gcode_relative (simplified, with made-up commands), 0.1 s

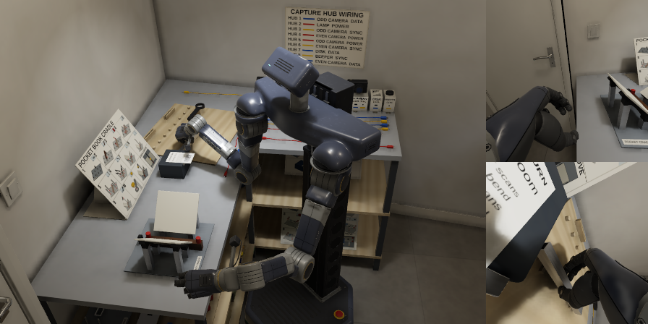R 132 -680 35, -47 -33 -82, 58 -82 0, 15, tips 15 33 124, 23 63 125, 6 63 125, -10 40 63, -21 39 57. L 585 168 171, 0 -60 -80, -88 38 -28, 38, tips 15 -21 125, 23 -73 126, 6 -74 125, -10 -40 66, -21 -39 59. Base. Camera 925 1011 1260, -44 -67 -60, -82 57 -5

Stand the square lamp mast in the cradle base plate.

T1 G91 G1 X0.0 Y0.1 Z5.6 A0.0 B0.0 C0.0 S0.2
T1 M100 (little) -0.2 -0.1 -1.0
T2 G91 G1 X0.0 Y0.0 Z0.0 A0.0 B0.0 C0.0 S37.5
